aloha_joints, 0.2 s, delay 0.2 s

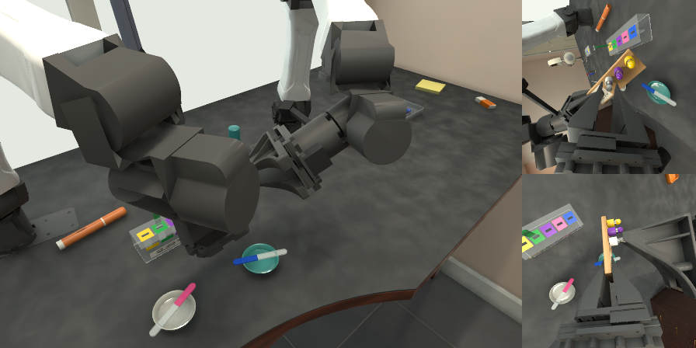R joints 32 21 86 66 54 44, 300 -6 142, -22 55 -81, 23 83 50, 8. L joints 23 10 106 51 31 -1, 281 46 141, -24 -83 -51, 38 40 -83, 21. Camera 623 -146 447, -66 43 -61, 54 84 0
[0.409, 0.173, 1.858, 0.896, 0.548, -0.011, 0.28, 0.553, 0.364, 1.497, 1.158, 0.948, 0.765, 0.11]

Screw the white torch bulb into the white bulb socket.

[0.355, 0.202, 1.945, 0.870, 0.531, 0.731, 0.28, 0.553, 0.364, 1.497, 1.158, 0.948, 0.764, 0.00]
